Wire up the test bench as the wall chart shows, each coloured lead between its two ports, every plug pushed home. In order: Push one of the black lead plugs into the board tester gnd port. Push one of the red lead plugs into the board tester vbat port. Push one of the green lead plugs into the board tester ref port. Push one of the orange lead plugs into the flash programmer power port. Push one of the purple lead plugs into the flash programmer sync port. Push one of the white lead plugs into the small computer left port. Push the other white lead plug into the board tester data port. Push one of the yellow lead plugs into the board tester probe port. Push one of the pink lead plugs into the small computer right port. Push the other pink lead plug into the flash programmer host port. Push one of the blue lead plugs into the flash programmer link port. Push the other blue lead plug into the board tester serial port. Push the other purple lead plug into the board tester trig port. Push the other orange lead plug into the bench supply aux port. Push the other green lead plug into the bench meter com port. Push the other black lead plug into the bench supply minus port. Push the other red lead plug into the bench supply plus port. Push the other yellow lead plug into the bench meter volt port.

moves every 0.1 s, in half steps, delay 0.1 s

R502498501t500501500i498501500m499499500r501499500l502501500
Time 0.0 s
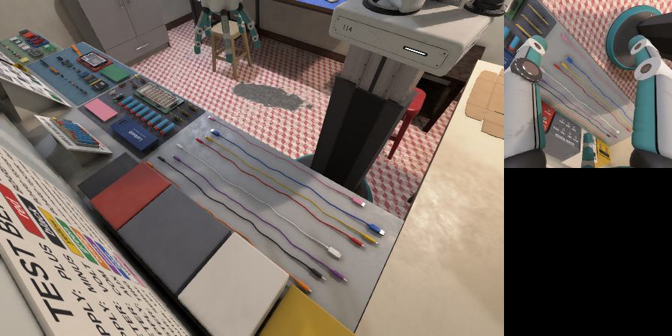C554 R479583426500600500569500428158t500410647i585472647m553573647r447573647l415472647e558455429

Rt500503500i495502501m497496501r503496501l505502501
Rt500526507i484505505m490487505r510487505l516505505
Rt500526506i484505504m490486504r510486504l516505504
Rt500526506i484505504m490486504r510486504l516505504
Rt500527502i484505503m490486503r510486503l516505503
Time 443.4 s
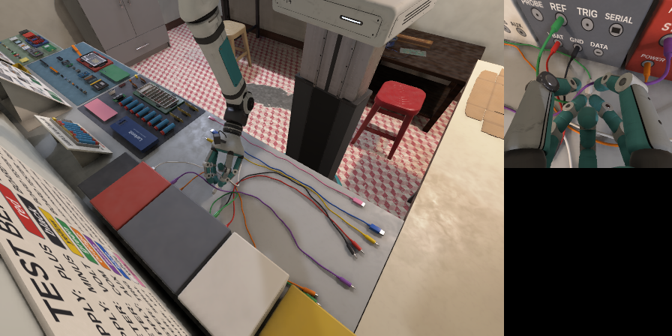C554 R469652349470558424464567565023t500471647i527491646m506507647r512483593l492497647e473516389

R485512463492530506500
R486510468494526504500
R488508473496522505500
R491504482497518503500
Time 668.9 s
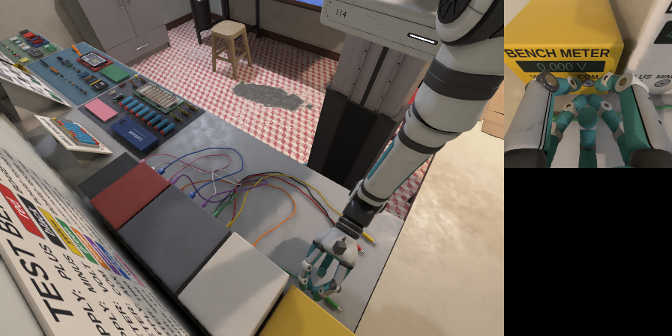C554 R530655276444546431478572566021t500471647i527491646m505503645r512483593l492497646e566524322

hold
hold
Rm499501500l497499500
Rm501504500
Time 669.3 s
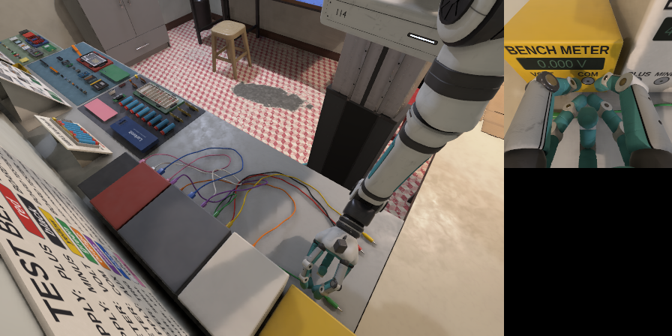C554 R531655276444546431478572566021t500471647i527491646m505503645r512483593l492497646e566524322

Rl497499500
Rm501504501l498500500
Rm502504502
hold
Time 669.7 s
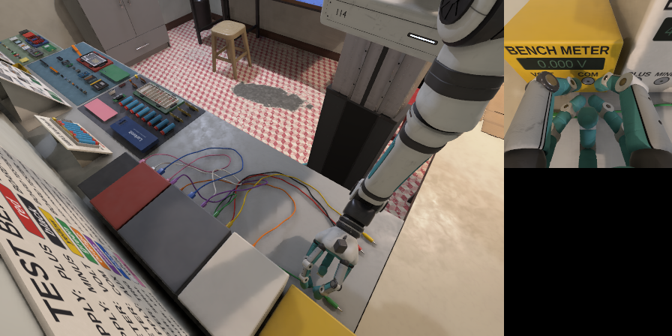C554 R531655276444546431478572566023t500471647i527491646m505507645r512483593l489496646e566524322

hold
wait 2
R504498508500494500500
R507498511501488498500
R512496515503478497500
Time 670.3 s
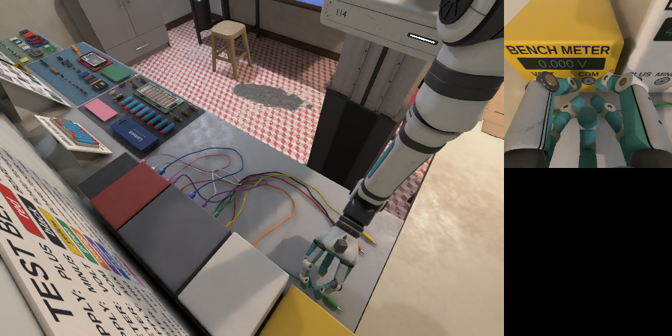C554 R531655276445546431477572566025t500471647i527491646m507509646r512483593l489496646e566524322

R515496518505470498500
R517496518505464498500
R516496516505462498500
R511496512505460498500
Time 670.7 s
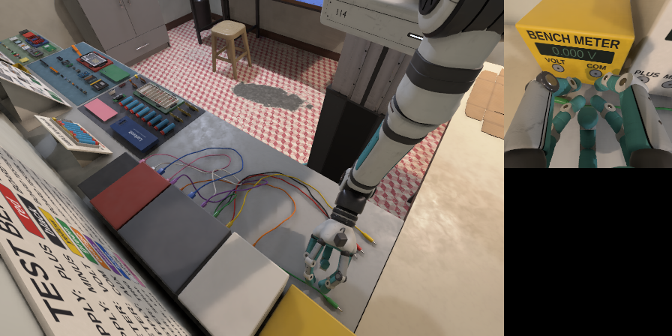C554 R534655279461550423466570563025t500471647i527491646m507509646r512483593l489496646e558522324

R506496506503460497500
R503498503503460497500
R500498500503460499500
R501496498503460499500
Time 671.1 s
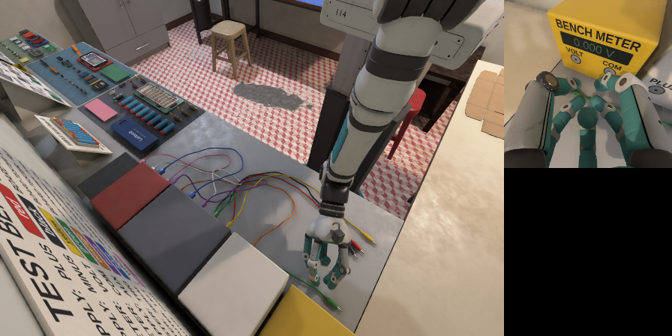C554 R537655280484553417450569553025t500471647i527491646m507509646r512483593l489496646e545520328

R501496496503460499500
R499498496503460499500
R499498496502460501500
R498498495504460501500
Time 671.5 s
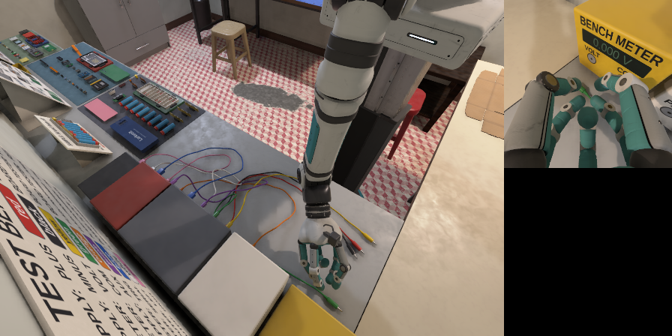C554 R538655279509555417437568538025t500471647i527491646m507509646r512483593l489496646e533519333

R498498495504460499500
R496498492503460499500
R496500492502462501500
R494502492504464501500
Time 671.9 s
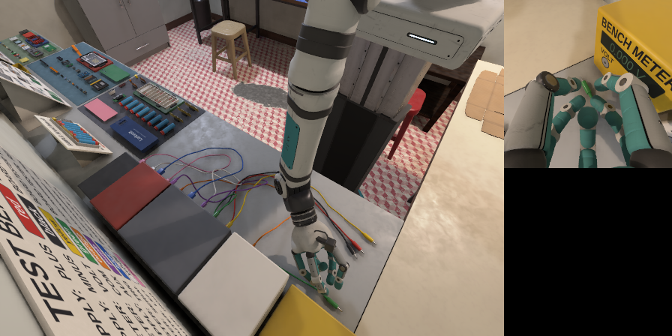C554 R538655278532556424428567520025t500471647i527491646m507509646r512483593l489496646e527518338

R496500492504466501500
R498500495501474503500
R499498497502482501500
R500498500
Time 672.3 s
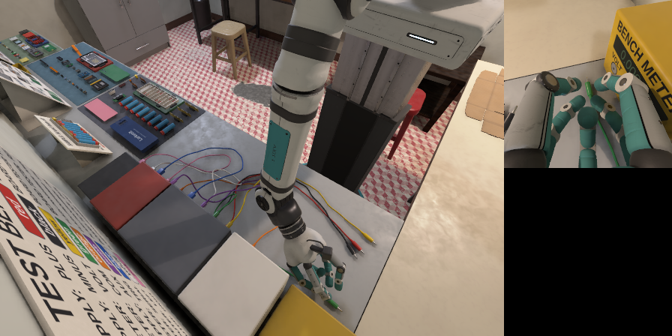C554 R538655276548558434424565503025t500471647i527491646m507509646r512483593l489496646e524521339

R499498502500496500500
hold
hold
R498508495500498500500
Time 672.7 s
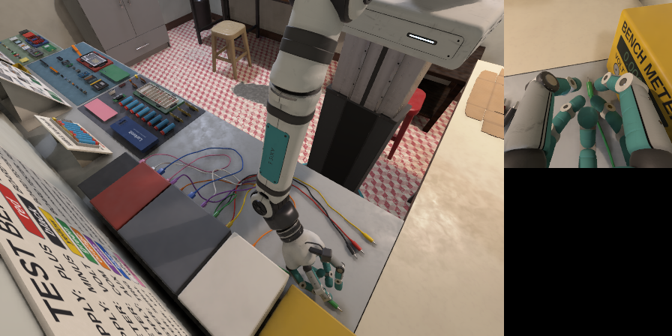C554 R538656276551559437424566500025t500471647i527491646m507509646r512483593l489496646e524521339

R497522490498496499500
R499530489497496501500
R501530490499496502500
R505522491
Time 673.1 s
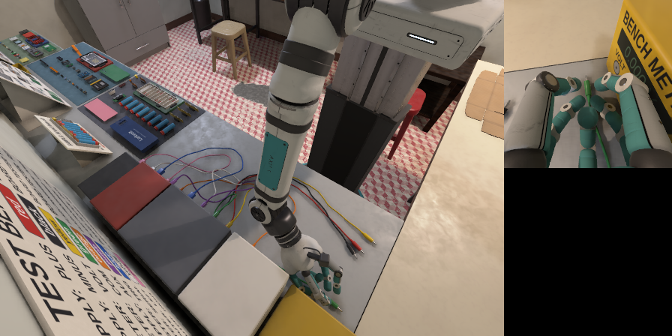C554 R538660274552558438424566498025t500471647i527491646m507509646r512483593l489496646e525527339

R506514496
R504508499
R502504501
Rm500501501l499500501
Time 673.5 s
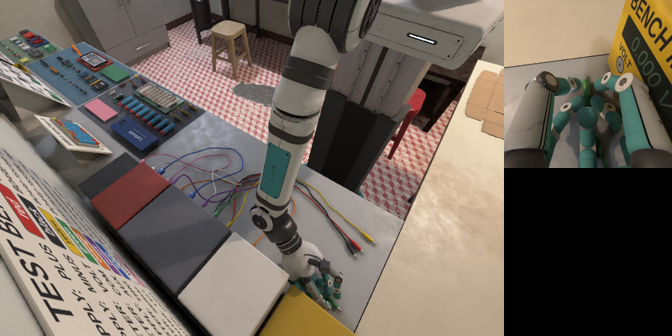C554 R539664272553559439424565497025t500471647i527491646m507509646r512483593l489496646e526531339

Rm500502501l498501501
Rm500504502l497502502
Rm500506502l496503502
Rm500507502l495503502
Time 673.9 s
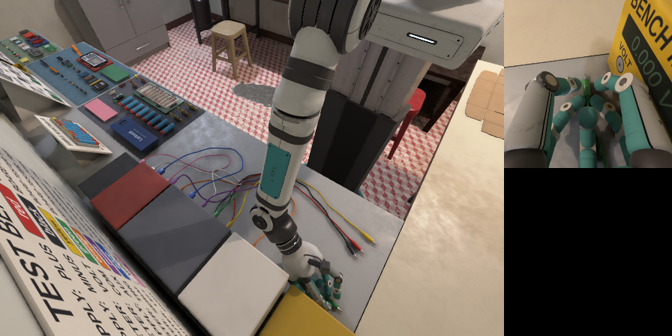C554 R539664272553559439424565497025t500471647i527491646m507508646r512483593l490496646e526531339

Rm496501500l502505499
Rm495499499
Rl502505499
R501502503m495499499l502504499
